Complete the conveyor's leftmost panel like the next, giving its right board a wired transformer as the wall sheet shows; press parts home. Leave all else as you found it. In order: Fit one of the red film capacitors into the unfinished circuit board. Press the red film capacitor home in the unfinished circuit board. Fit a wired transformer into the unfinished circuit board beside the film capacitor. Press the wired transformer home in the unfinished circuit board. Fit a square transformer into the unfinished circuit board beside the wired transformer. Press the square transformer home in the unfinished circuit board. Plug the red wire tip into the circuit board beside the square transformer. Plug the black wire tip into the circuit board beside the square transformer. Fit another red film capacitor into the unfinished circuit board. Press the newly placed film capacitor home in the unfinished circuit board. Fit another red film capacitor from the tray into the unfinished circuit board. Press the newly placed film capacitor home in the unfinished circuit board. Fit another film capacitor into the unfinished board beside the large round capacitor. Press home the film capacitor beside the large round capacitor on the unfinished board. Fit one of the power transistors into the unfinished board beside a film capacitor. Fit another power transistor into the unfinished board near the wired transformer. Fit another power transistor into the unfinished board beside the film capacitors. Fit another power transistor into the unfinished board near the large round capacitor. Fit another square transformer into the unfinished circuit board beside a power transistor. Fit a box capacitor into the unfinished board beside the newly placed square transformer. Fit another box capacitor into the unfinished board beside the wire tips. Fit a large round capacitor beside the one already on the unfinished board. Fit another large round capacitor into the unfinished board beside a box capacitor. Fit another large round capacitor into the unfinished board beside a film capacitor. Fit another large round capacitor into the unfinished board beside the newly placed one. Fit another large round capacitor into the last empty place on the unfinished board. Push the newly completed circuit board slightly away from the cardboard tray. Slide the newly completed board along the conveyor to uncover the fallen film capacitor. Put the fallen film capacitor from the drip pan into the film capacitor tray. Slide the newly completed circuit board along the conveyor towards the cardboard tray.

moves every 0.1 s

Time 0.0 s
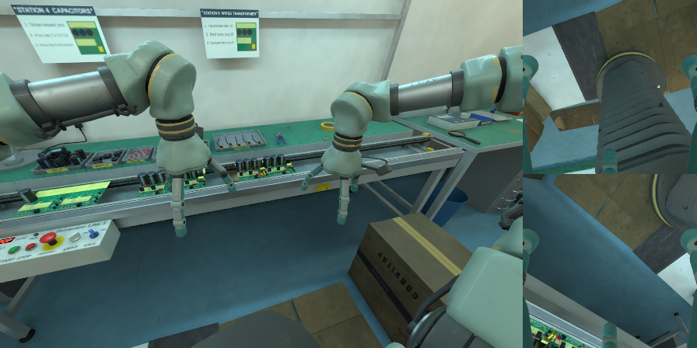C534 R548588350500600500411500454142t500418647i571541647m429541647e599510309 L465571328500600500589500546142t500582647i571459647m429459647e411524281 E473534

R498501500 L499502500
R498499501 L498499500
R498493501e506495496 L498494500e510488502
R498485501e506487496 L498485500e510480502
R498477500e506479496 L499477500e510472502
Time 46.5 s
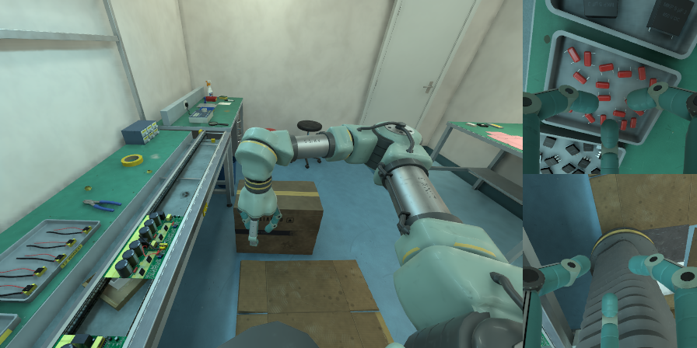C533 R501604337500600500577500436044t500469647i526515647m474515647e578549349 L324643208500600492435494425027t500526633i517490633m483490633e378560170 E473534

L506504510504493499500t500493500
L507504510503493499500t500494497i494504496m506504496
L507503511503494499500t500497500i500501500m501500500
L507503509503495499500t500496498i494504496m506503496
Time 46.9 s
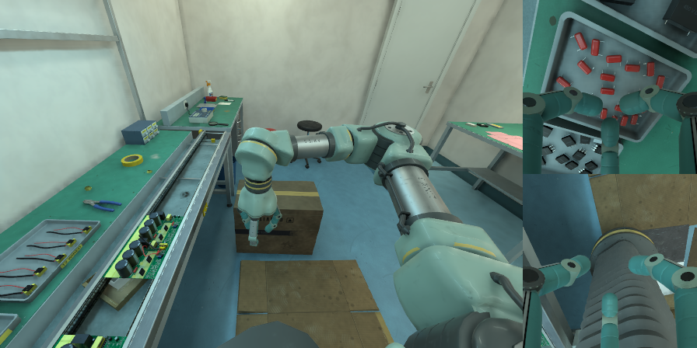C533 R501604337500600500577500436044t500469647i526515647m474515647e578549349 L324644211501600497442498418017t500519631i514492631m487492631e378560170 E473534

L506503508503496499500t500500502i502498502m497498502
Lt500500501
L505501504
Li502499501
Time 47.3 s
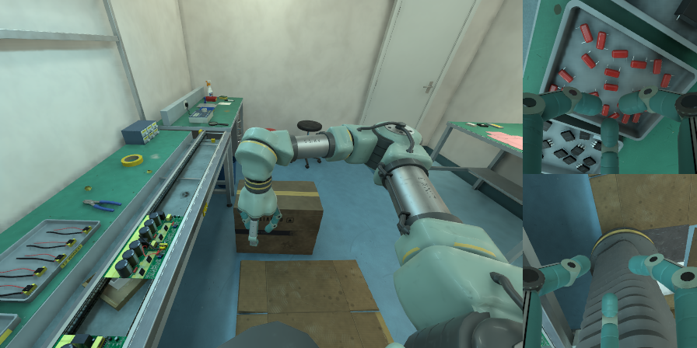C533 R501604337500600500577500436044t500469647i526515647m474515647e578549349 L324644212501600500446500416020t500518633i515491632m484491633e378560170 E473534

hold
hold
L506511503499503499500t500499500i500501500m501501500
L506520502499505500500
L506525501499505500500
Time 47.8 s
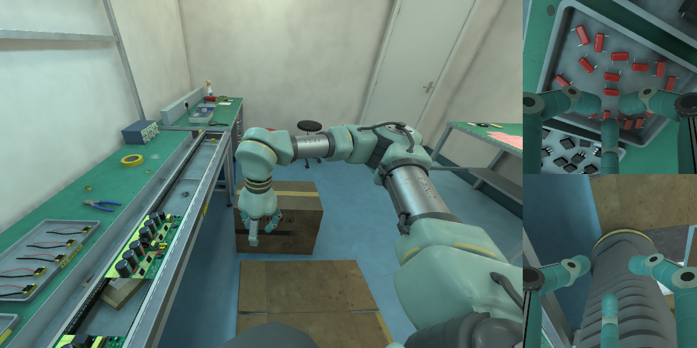C533 R501604337500600500577500436044t500469647i526515647m474515647e578549349 L324649212500600499443499418019t500518633i516491633m485491633e378561171 E473534

L505522500500504499500
L505517501500503499500
L505513501
L506509502
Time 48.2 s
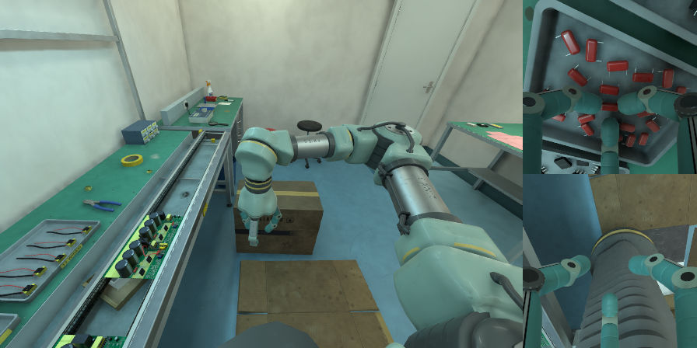C533 R501604337500600500577500436044t500469647i526515647m474515647e578549349 L324654212500600500440500420019t500517633i516492633m485491633e377562173 E473534

L507507502
hold
hold
hold
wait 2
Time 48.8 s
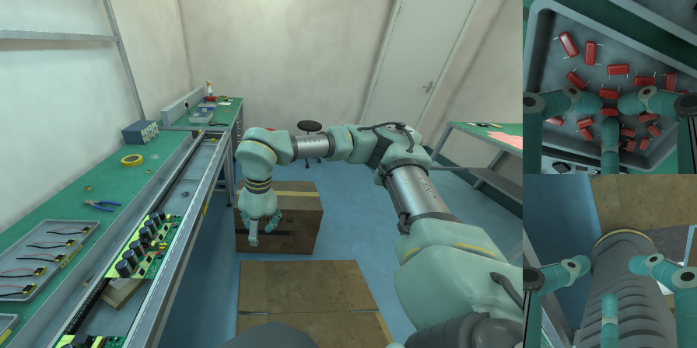C533 R501604337500600500577500436044t500469647i526515647m474515647e578549349 L324656212499600500440500420019t500517633i516492633m485492632e377562173 E473534

Lt500495500i495502500m504502500
hold
Lm504502500
Lt500500499i499500500m501500500
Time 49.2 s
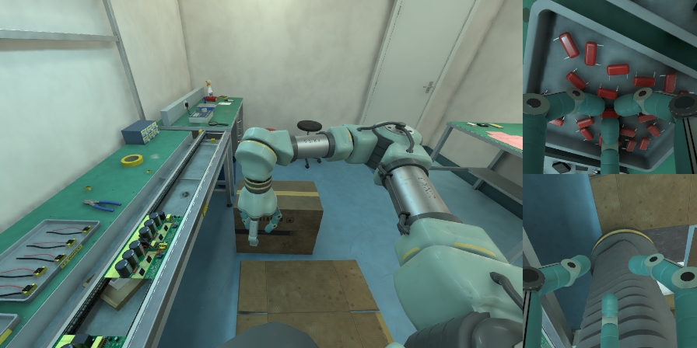C533 R501604337500600500577500436044t500469647i526515647m474515647e578549349 L324656212499600500440500420012t500514633i512493633m488493633e377562173 E473534

Lt500499499i497502498m503501498
Lt500497498i496503497m504502497
Lt500497498
L506501503
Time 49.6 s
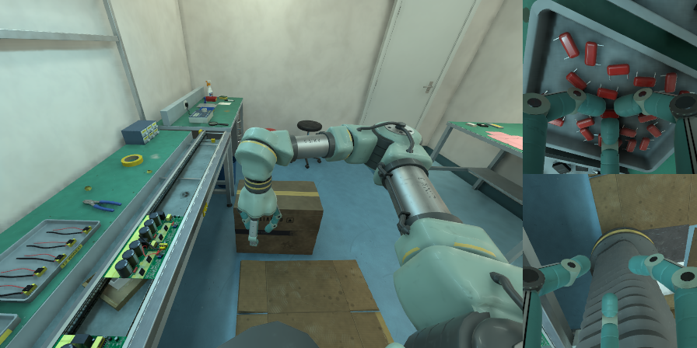C533 R501604337500600500577500436044t500469647i526515647m474515647e578549349 L324656212500600500440500420011t500513632i512494632m488493632e377562173 E473534

hold
hold
R498498502499501502500 L506497503
R496495501498503504500 L506492503
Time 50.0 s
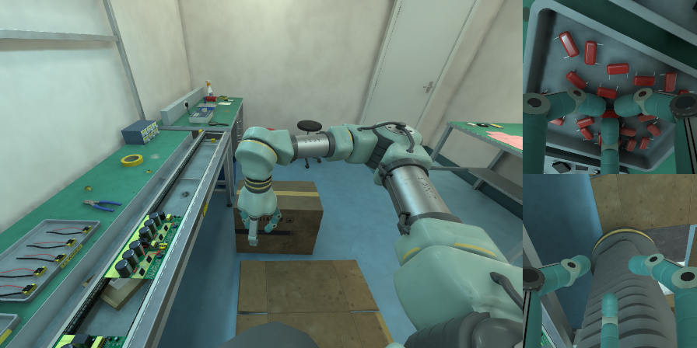C533 R500603337499600500576501436044t500469647i526515647m474515647e578549349 L324655212500600500440500420011t500513632i512494632m488493632e377562173 E473534

R494493500497504506500 L506485503
R494493499496504506500 L507479503
R493492500496503506500 L507475504
R493492500496503506500 L510474506
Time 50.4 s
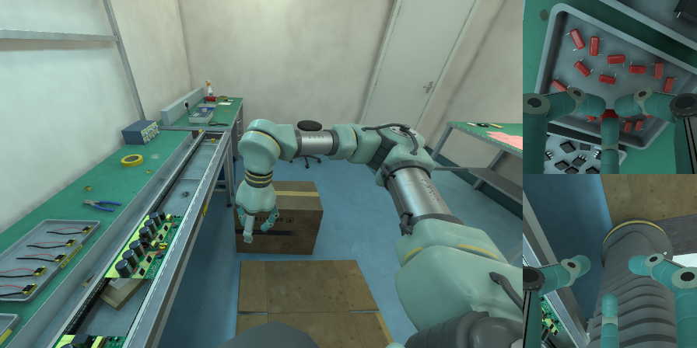C533 R497600336492600496573503432044t500469647i526515647m474515647e579550349 L324647212499600500440499420011t500513632i512494632m488493632e378561170 E473534

R493492500496503506500 L520472516
R494493500496504506500 L532470526
R494493500496504506500 L541470534500501499500
R494493500496504506500 L544472536500503498500
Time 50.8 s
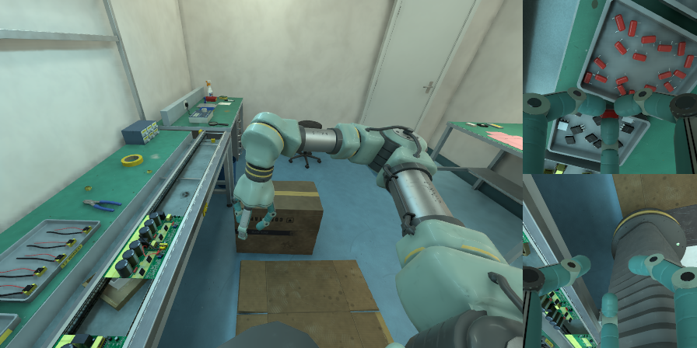C533 R495596335484598492569506428044t500469647i526515647m474515647e581552348 L334636220499600500440500420011t500513632i512494632m488493632e379559167 E473534

R493493500496503506500 L546476538501508496500
R493493500496503506500 L547480540503513494500
R493493500496503505500 L548482540504516493500
R493492500496504505500 L548482540505517493500
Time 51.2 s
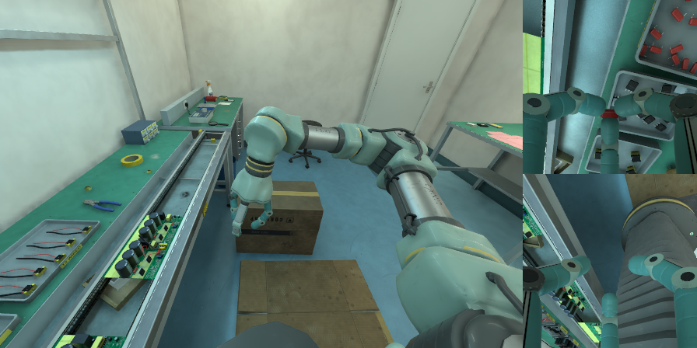C533 R492593334477597488566507425044t500469647i526515647m474515647e582553348 L351628234506600503428507431011t500513632i512494632m488493632e378559170 E473534

R493493500496504505500 L548482540505517492500
R494493500495504506500 L547482540505517493500i496501497m502502498
R494493500495503506500 L548482540505517493500
R494492500495503506500 L548482540506516493500
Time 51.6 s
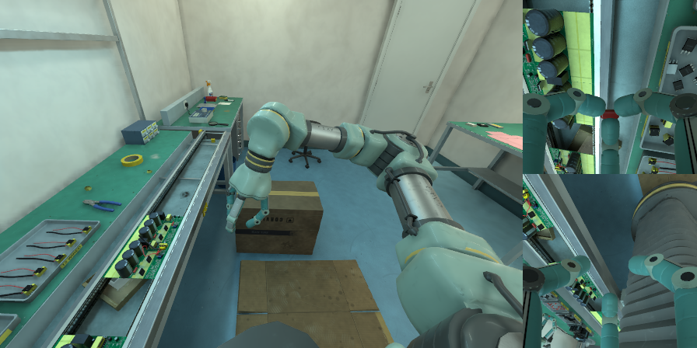C533 R489589332469594484561507421044t500469647i526515647m474515647e582555348 L368621248515599508416517449011t500513632i512493632m488494631e375560177 E473534

R493493499496503505500 L548482540506516493500
R493493499495503505500 L548483540507516494500
R493493499495503506500e467494507 L548483540507516494500e495498518
R494493500495503506500e469498508 L548483540507516494500
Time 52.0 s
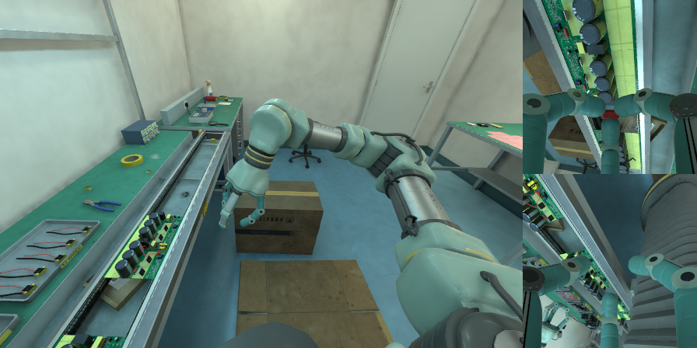C533 R486587331462591481558507419044t500469647i526515647m474515647e582556348 L386614262524596513409527469011t500513632i511493632m488494631e371562188 E473534

R494493500495503506500e469497507 L548482540508516494500
R494494500495503505500e468497508 L548483539508516495500e496501518
R494493500495503505500 L547484539509516495500
R493490499495503505500 L547480539509516495500
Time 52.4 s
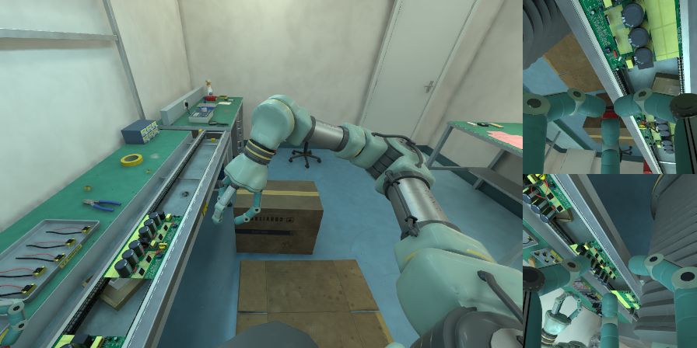C533 R483582330456587477554505416044t500469647i526515647m474515647e582558348 L402606277533593517407535492011t500513632i511493632m488494631e369560203 E473534

R494493499495503505500 L547483539509515495500
R494494499495503505500 L548483539510515496500
R494493500495503506500 L548483539510515496500
R494492500495503506500 L548483539511515496500
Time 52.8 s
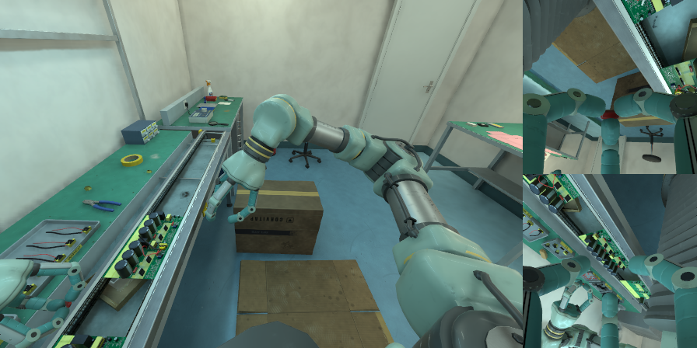C533 R480580329450583474551504414044t500469647i526515647m474515647e582560348 L418600289540589521409539512011t500513632i511493632m488494631e369561220 E473534

R494493499495503505500 L547483539511514496500
R493494499495503505500 L547483539511514496500e504500519
R493496498495503505500 L547483538511514496500e505500519
R493498498495502504500 L547483538512514497500
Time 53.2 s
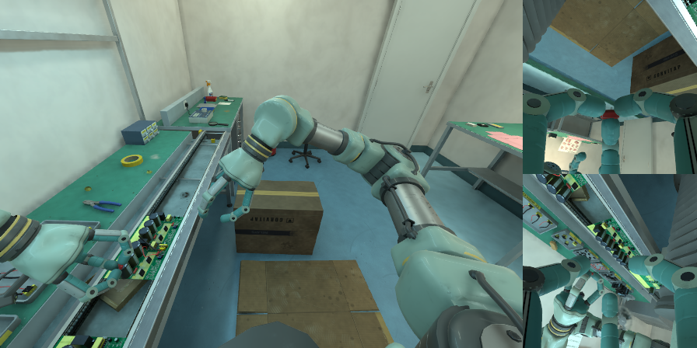C533 R476577328443577471546501411044t500469647i526515647m474515647e582562348 L437593305550583525416539537011t500513632i511493632m488494631e373560238 E473534

R493504497496501503500 L547484538513513497500
R492506498 L547483538513513497500i497503498m503501499
R493510497 L546490537512512497500
R494511497500500500500 L545500534510510498500
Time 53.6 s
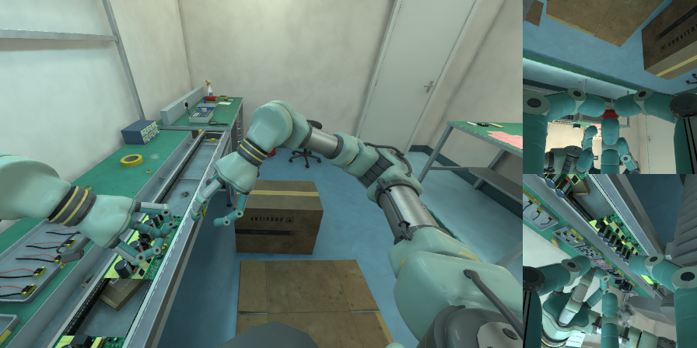C533 R473578326442575470546500411044t500469647i526515647m474515647e579564348 L452587317556578529424535554011t500513632i512493632m488493632e380560255 E473534

R495510498 L537511526
R497507499 L527518516503502499500
R499505500 L515515507
hold
